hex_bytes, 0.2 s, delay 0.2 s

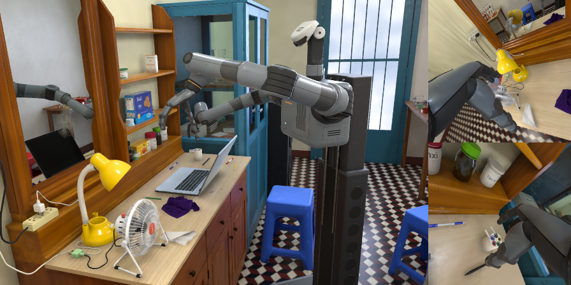R -144 566 2102, 2 100 6, -46 -4 89, 52, tips 17 0 124, 28 93 125, 6 44 74, -13 40 67. L -146 296 1298, 0 100 0, 96 0 29, 96, tips 17 13 122, 29 -106 123, 6 -107 125, -18 -107 121. Base. Camera 741, -1 28 96, 100 3 0

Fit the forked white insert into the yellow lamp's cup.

6C196192983B827867757800800800800800800800800800800800800800800800800800800000800800800800800800800800800800800800800800800
